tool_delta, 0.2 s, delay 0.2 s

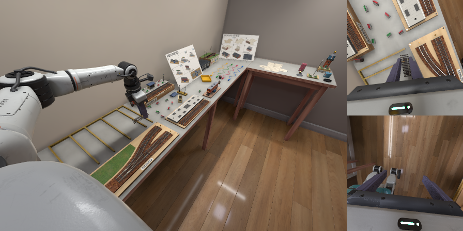R 385 177 -32, 0 100 0, 80 0 -60, 128. L -158 470 592, 10 98 15, 59 6 -81, 28. Base. Head 37 39. Camera 553, 0 63 78, 100 0 0

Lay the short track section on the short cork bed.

R500500500 L453573466499491487492 B500500500 E500500
